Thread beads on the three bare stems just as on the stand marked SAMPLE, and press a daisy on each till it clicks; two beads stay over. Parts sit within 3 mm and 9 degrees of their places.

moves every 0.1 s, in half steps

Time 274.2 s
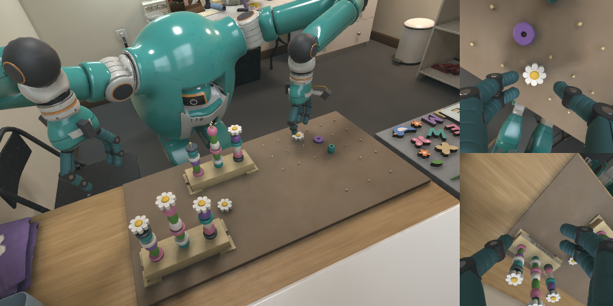C540 R422591350500600500540500591060t500461645i512538647m488538646e356554380 L539627423500600500447500415043t500530645i512470646m488470646e585559481

hold
L500504500
L501524502
L503546501t500497500i500504500m500503500
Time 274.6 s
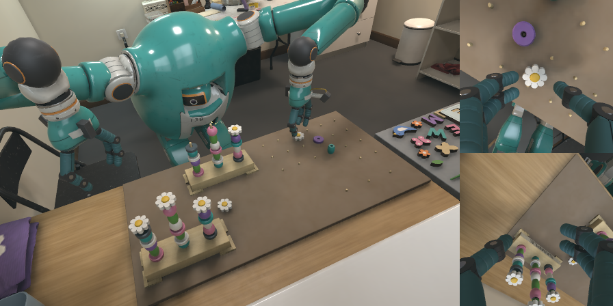C540 R422591350500600500540501591060t500461645i512538647m488538646e356554380 L539629423500600500447500415043t500530645i512470646m488470646e585560481

L503546501t500496500i500505500m500504500
L500534500
L498516501t500496500i500504500m500504500
L500506500i500504500m500504500
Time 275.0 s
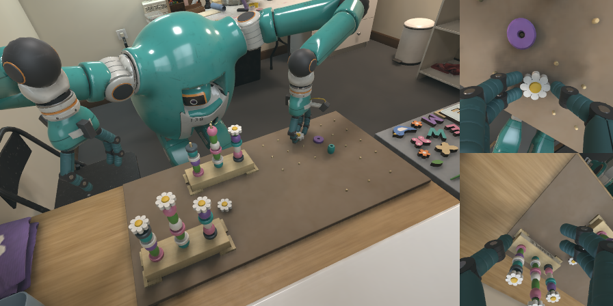C540 R422591350500600500540501591060t500461645i512538647m488538646e356554380 L539637424500600500447500415034t500526645i512475646m488475646e586564480

Lt500496500i500504500m500504500
Lm500502500
L500496500t500487496i500509497m500509497
L500482500t500478491i500517494m500516494
L496466499t500478491i500517494m500517494
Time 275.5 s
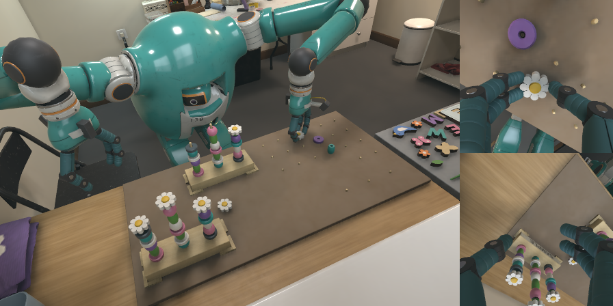C540 R422591350500600500540501591060t500461645i512538647m488538646e356554380 L539636424500600500447500415029t500523645i512477646m488477646e586563480

L477446499500494500500i500517495m500517495e491470490
L456432500502484499500t500480492e483460474
L434426499502476499500i500516495
L419428497500472500500t500481493m500516495
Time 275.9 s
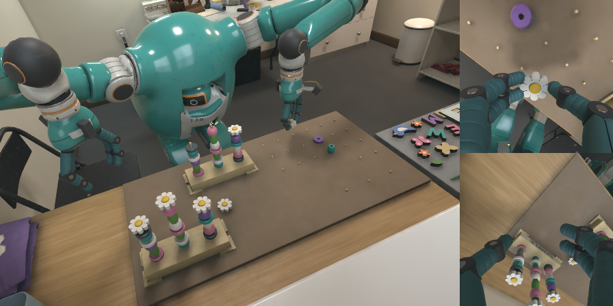C540 R422591350500600500540501591060t500461645i512538647m488538646e356555380 L530622423500600500456500410028t500523644i512478646m488477646e583556475

L410434496500470500500t500482493i500515495m500515495
L408440490500470500500t500482494m500515496
L408442484501470502500t500483494i500514496m500514496e444450432
L406444478501470502500e436450433
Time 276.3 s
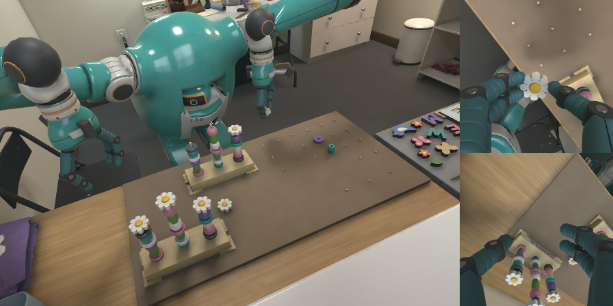C540 R422591350500600500540501591060t500461645i512538647m488538646e356554380 L510608421500600500477500403028t500523645i512478646m488477646e573546461

L406448472500470500500e427452433
L408452463500470500500i500513496e422456437
L409454454501468502500t500484495m500513496e418460443
L412458449501468502500
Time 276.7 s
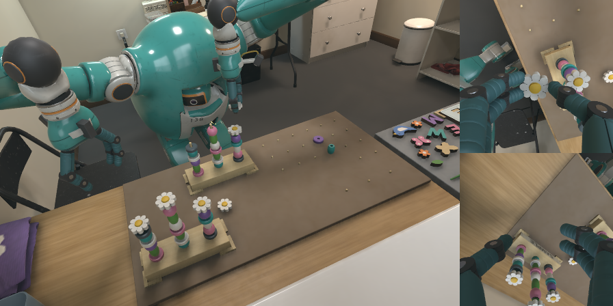C540 R422591350500600499540501591060t500461645i512538647m488538646e356554380 L490597413500600500500500400028t500523645i512478646m488477646e556536447

L413462442498470501500
L417466433498470501500
L420474425498470501500
L426482423498472501500t500485495i500512496m500512497
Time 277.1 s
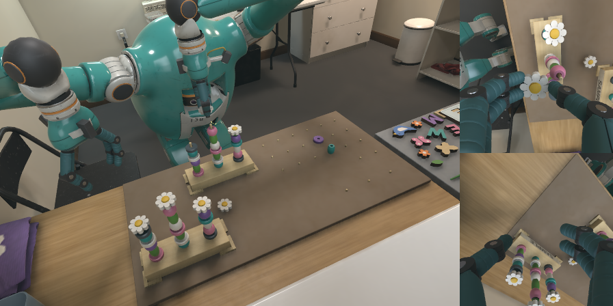C540 R422591350500600499540501591060t500461645i512538647m488538646e356554380 L472590399500600501523500403028t500523645i512478646m488477646e536532437

L437500430498476501500
L451514440498480501500t500486495i500511496m500511497
L470526459
L485528480
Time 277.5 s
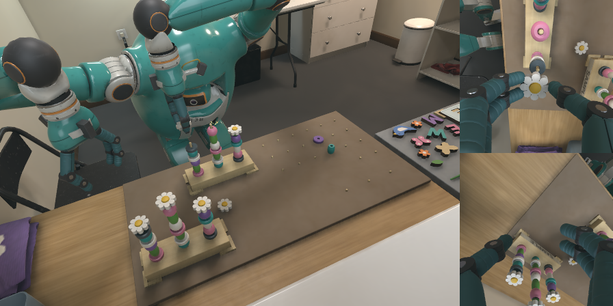C540 R422591350500600500540501591060t500461645i512538647m488538646e356554380 L461592387500600501537500407029t500523645i512478646m488477646e521535430

L496520493498500501500t500489496i500509497m500509497
R500500500 Lt500488496m500510497
hold
Lt500487496i500510497
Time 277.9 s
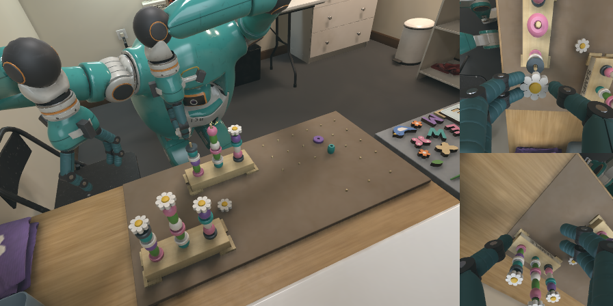C540 R422591350500600500540501591060t500461645i512538647m488538646e356555380 L460594386500600500537500407029t500523645i512478646m488477646e521536429

L503502501
L508514504
L515528506
L512530504
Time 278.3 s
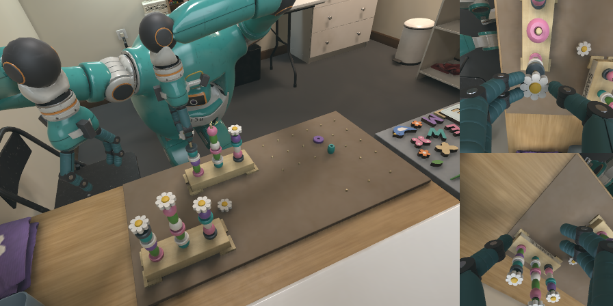C540 R422591350500600500540501591060t500461645i512538647m488538646e356555380 L462598387500600500537500407029t500523645i512478646m488477646e523537429

L504524501
L500518500
L500516500t500490497i500507498m500508498
L500512500t500497499i500503499m500503499
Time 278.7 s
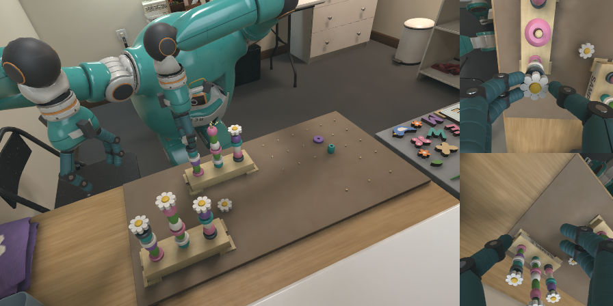C540 R422591350500600500540500591060t500461645i512538647m488538646e356555380 L462602387500600500537500407029t500523645i512478646m488477646e524539428

L500510500t500501500i500499500m500499500
Lt500502500i500498500m500498500e499496503
Lt500503500i500497500m500497500
hold
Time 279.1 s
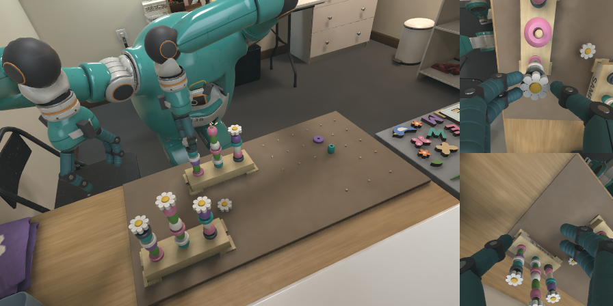C540 R422591350500600500540500591060t500461645i512538647m488538646e356555380 L462603387500600500537500407036t500527645i512475646m488474646e524539429

hold
Li500498500m500499500
L500498500i500500501m500501500
L500486500t500499500m500501500
L500474500i500501500
L500480500
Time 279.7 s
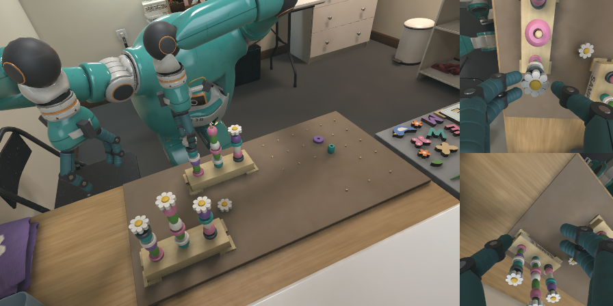C540 R422591350500600500540501591060t500461645i512538647m488538646e356555380 L462600387500600500537500407036t500527645i512474647m488474646e523537429

hold
L500500500
Lt500497500i500504500m500504500
Lt500496500i500505500
Lt500496500i500505500m500505500
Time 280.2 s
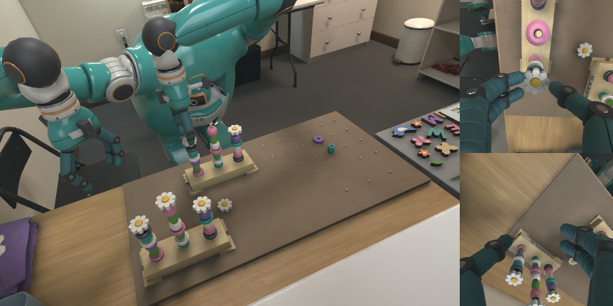C540 R422591350500600500540501591060t500461645i512538647m488538646e356555380 L462599387500600500537500407029t500524645i512478647m488478646e523537429

Lt500496500i500505500m500505500
Lt500496500m500504500
Lt500498500m500502500
Lt500491497i500508498m500507498
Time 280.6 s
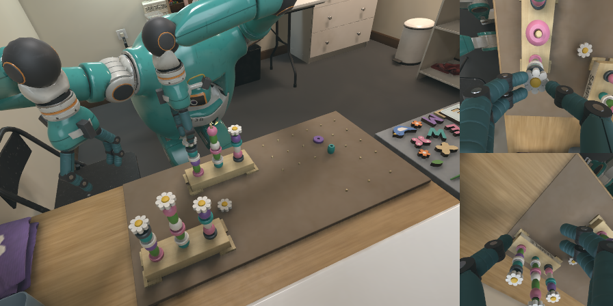C540 R422591350500600500540501591060t500461645i512538647m488538646e356555380 L462599387500600500537500407021t500520645i512482647m488482646e523537429

Lt500498500i500502500m500502500
L500502500t500493498i500506498m500506498
L500510500t500503502i500497501m500498501
L500518500
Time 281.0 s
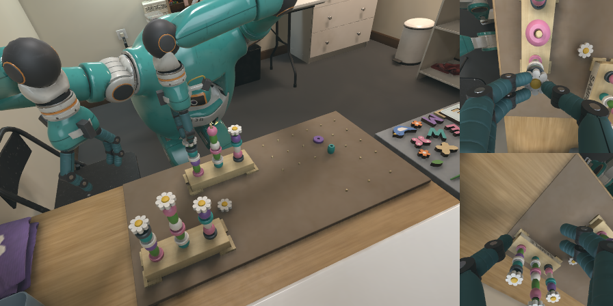C540 R422591350500600500540501591060t500461645i512538647m488538646e356555380 L462600387500600500537500407012t500515644i512486645m488486645e523537429

L500520500
L500526500i500495502m500496502
L500526500t500505502m500495502
L500522500t500508502i500492502m500493502
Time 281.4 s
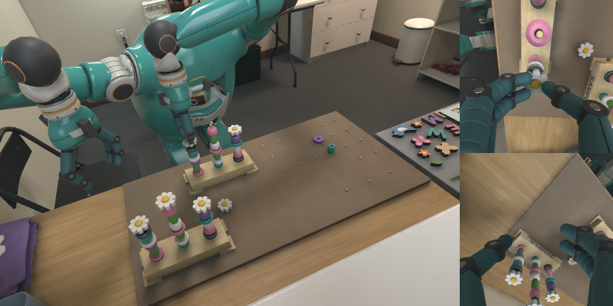C540 R422591350500600499540501591060t500461645i512538647m488538646e356555380 L462601387500600499537499407012t500515644i512486645m488486645e524538429

L501508497t500509502i500491502m500492502
L499492498t500512503i500487503m500489503
L500490500t500513501i500480502m500482502
Lt500507500i500487501m500486501
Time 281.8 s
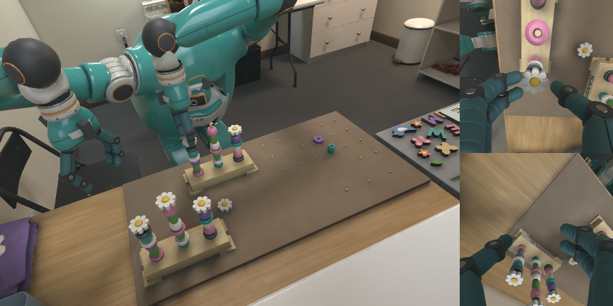C540 R422591350500600500540500591060t500461645i512538647m488538646e356555380 L462599387500600500537500407040t500528646i512471647m488473647e523537429

L501498502t500502499i500497499m500495499
L500500500i500503499m500502499
L500514500
L500526500t500495500i500504500m500504500
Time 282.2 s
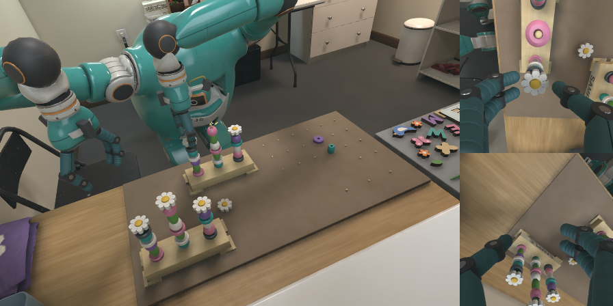C540 R422591350500600500540501591060t500461645i512538647m488538646e356555380 L462601387500600500537500407040t500529646i512472647m488471647e524538429

L500522500t500495500i500505500m500505500
Lt500495500i500505500m500505500
L500502500t500497500i500505500m500505500
Lt500495498i500503499m500503499
Lt500487495i500508497m500509497
Lt500480492i500513495m500514495
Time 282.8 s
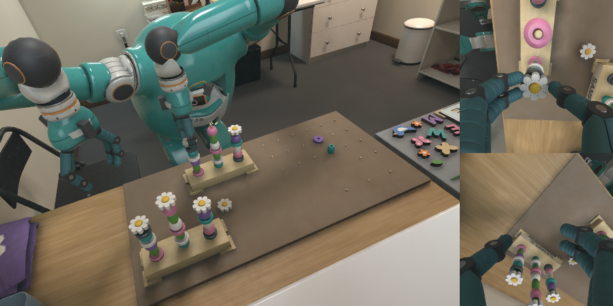C540 R422591350500600500540501591060t500461645i512538647m488538646e356555380 L462603387500600500537500407029t500523645i512477646m488476646e524539428

Lt500482493i500512496
L500496500t500482493i500513496m500514496
L500492500
hold
hold
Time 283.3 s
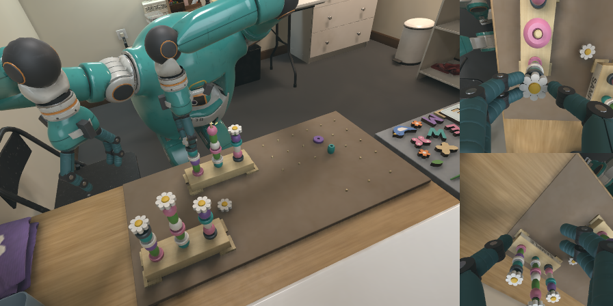C540 R422591350500600500540501591060t500461645i512538647m488538646e356555380 L462603387500600500537500407028t500522645i512478646m488476646e524539428

hold
L498500501t500491497i500506498m500507498
L498504501t500501500i500501500m500501500
Lt500502500i500499500m500499500
Lt500502500i500497500m500497500
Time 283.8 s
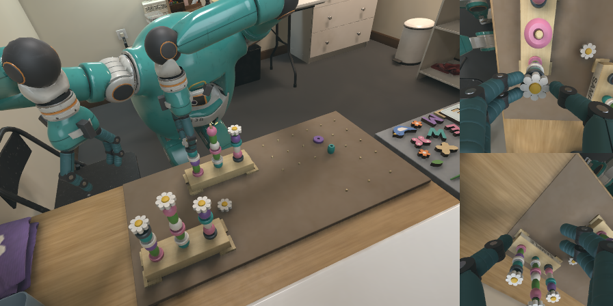C540 R422591350500600500540501591060t500461645i512538647m488538646e356555380 L462603387500600500537500407032t500525645i512476646m488475646e524539428

Lt500502500i500496500m500496500
L500498500
L501482497m500499500
L500466494t500504500i500497500m500498500
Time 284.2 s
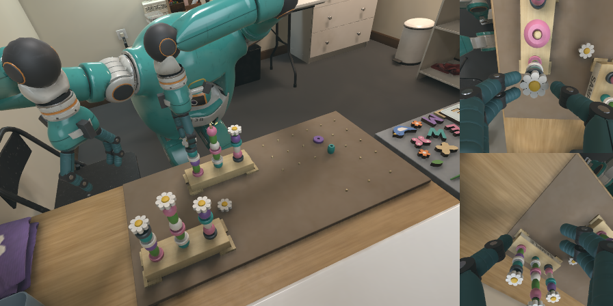C540 R422591350500600500540501591060t500461645i512538647m488538646e356555380 L462602386500600500537500407037t500526645i512473646m488472646e524539429

L500452481
L501452464
L506474443t500502500m500499500
L515504432
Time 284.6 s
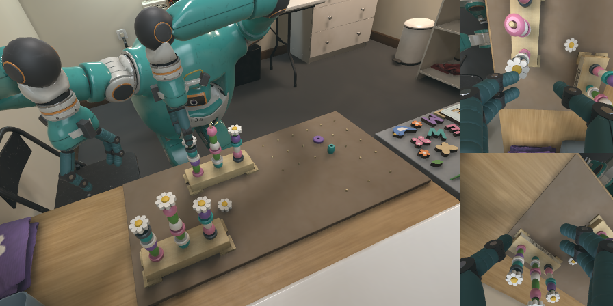C540 R422591350500600499540501591060t500461645i512538647m488538646e356555380 L463593377500600500537500407043t500530645i512471646m488471646e519538428

L531536427
L543562431
L551580445
L554588459
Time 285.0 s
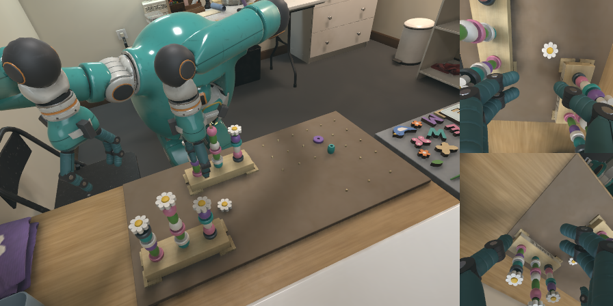C540 R422591350500600500540501591060t500461645i512538647m488538646e356555380 L471605365500600501537501407043t500531645i512471646m488470646e518548423

L549594471498502501500
L541594482
L526574489
L511548494
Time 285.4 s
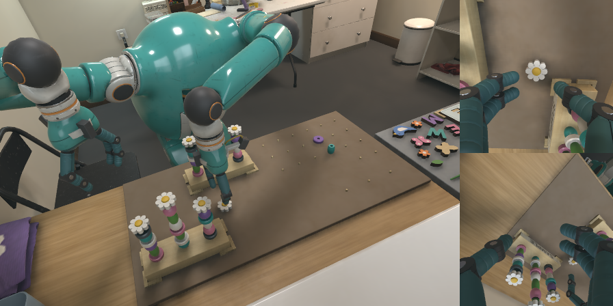C540 R422591350500600500540501591060t500461645i512538647m488538646e356555380 L480625360500600500536500407043t500531645i512471646m488470646e523558421

L502524499
hold
hold
hold
L502524499
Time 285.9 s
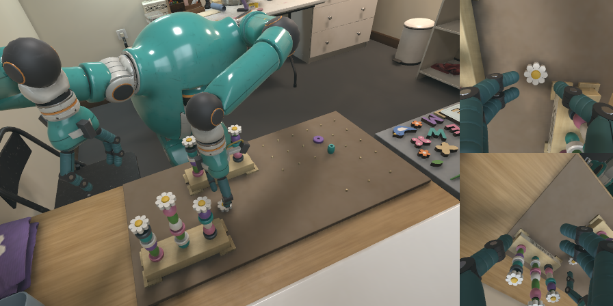C540 R422591350500600500540501591060t500461645i512538647m488538646e356555380 L480627360500600500536500407043t500531645i512471646m488470646e524560421

L504548501t500497500i500503500m500504500
L503550501t500496500i500504500
L500534500t500496500m500505500
L499518498t500496500i500504500m500504500
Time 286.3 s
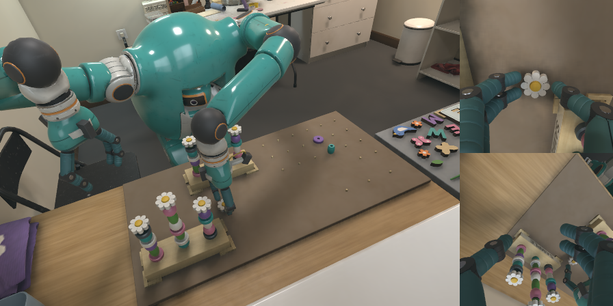C540 R422591350500600500540501591060t500461645i512538647m488538646e356555380 L481636360500600500536500407037t500527645i512474646m488474646e524565420

L500506500t500496500i500504500m500504500
Lt500496500m500504500
Lt500496499m500503499
L500496500t500487496i500509498m500510497
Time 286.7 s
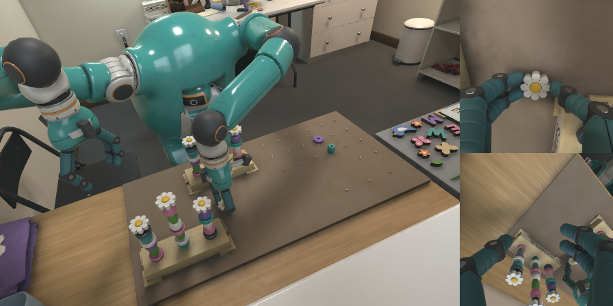C540 R422591350500600500540501591060t500461645i512538647m488538646e356555380 L481637360500600500536500407032t500525645i512476646m488477647e524565420

L500482500t500478491i500516495m500517494
L500464500t500478491i500516494m500517494
L499434504t500479492i500517494m500518494e498456507
L499410509t500480493i500516495
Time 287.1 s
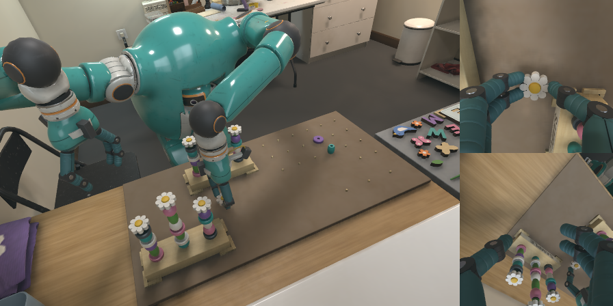C540 R422591350500600500540500591060t500461645i512538647m488538646e356554380 L481629361500600500536500407028t500523644i512478646m488477646e524560421

L496396518t500481493m500517495
L495396529t500487496i500511497m500512497
L492400540t500488496i500510497m500511497
L489404550502500499500t500487496m500512497
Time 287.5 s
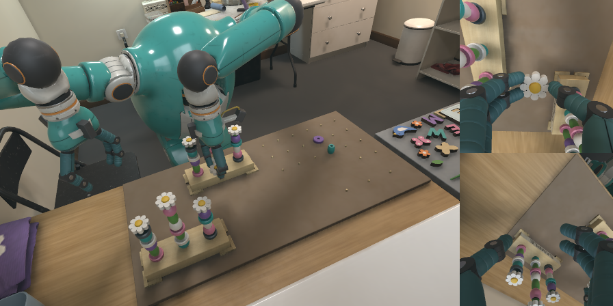C540 R422591350500600500540500591060t500461645i512538647m488538646e356554380 L480607366500600499536499407029t500523645i512478646m488477646e526547425

L487410561t500486495i500511497
L487420570t500485495m500513496
L486432578t500484494i500512496m500514495
L485446581t500483494i500513496
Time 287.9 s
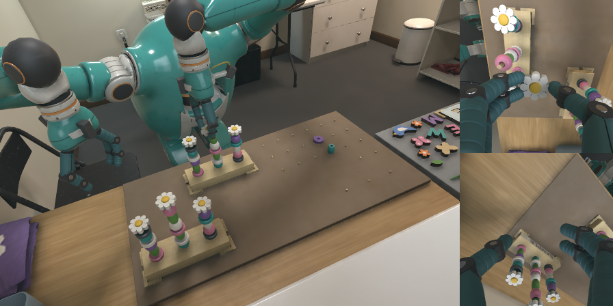C540 R422591350500600500540500591060t500461645i512538647m488538646e356554380 L477589381500600499536500407029t500523645i512478646m488478646e531535433

L488470565t500484494
L491492543
L496500520i500512496m500513496
hold
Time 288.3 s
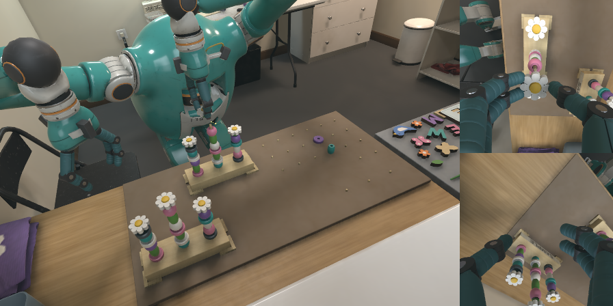C540 R422591350500600500540500591060t500461645i512538647m488538646e356554380 L475585391500600500536500407028t500523645i512478646m488478646e534531437

hold
hold
L505516503
L512530504
